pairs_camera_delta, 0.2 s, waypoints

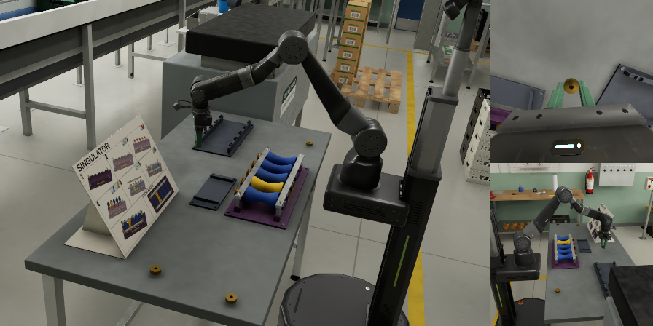R -179 -77 1979, -10 89 44, -13 -45 88, 29. Base. Camera 916, 9 -89 -44

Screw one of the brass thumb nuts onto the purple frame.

position x=+20 y=-29 z=-11 rotation rx=+0.7 ry=-7.3 rz=-4.3 grip=-29 | base forward=+0 left=+0 turn_left=+0.0
